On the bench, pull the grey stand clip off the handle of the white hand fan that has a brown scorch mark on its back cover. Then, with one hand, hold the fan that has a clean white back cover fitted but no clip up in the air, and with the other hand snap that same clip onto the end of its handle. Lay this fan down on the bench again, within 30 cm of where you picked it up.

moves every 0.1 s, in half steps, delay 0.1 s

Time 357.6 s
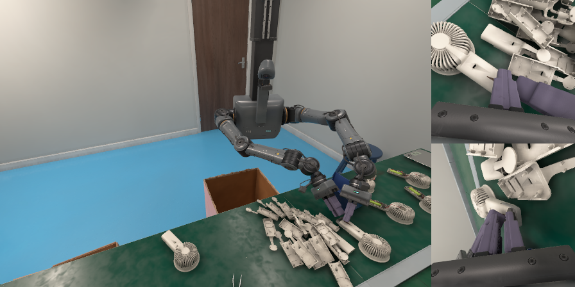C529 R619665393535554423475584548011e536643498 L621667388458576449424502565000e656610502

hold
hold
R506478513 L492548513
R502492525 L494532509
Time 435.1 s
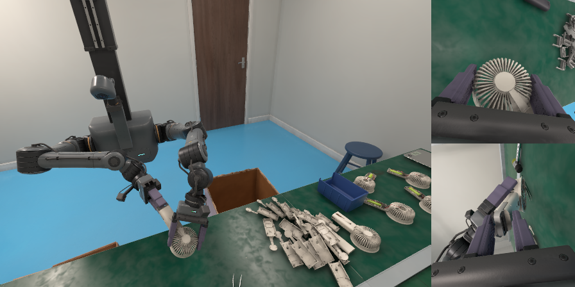C529 R453632375567520429485598514031e331600407 L471648351474581448407465492082e474603461

R500500500500500500495
R500500500
R500500500500500500495
hold
R500500500500500500495
hold
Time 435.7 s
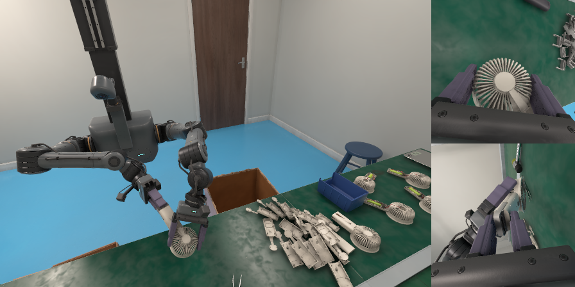C529 R453632375567520429485598514022e331600407 L471648351474581448407465492082e474603461

hold
R500498500500500500495
hold
R500498500499500498495
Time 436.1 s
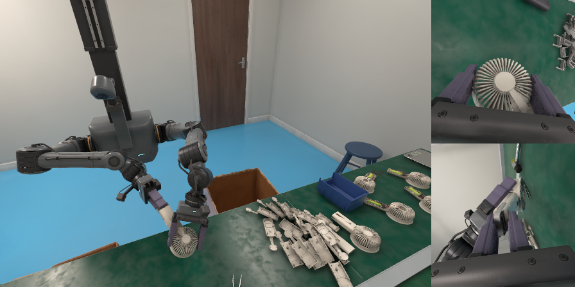C529 R453632375567521429485598514020e331600407 L471648351474581448407465492082e473603461

hold
R500500500499500498495
hold
hold
hold
R500498500499500498504
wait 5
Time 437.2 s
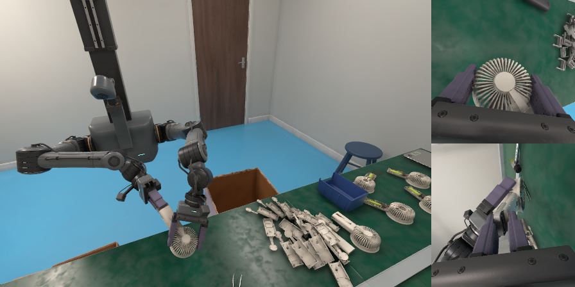C529 R452632375567521429484598514020e331600407 L472648351474581448407465492082e474603461

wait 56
R502498499499500498517
hold
hold
hold
hold
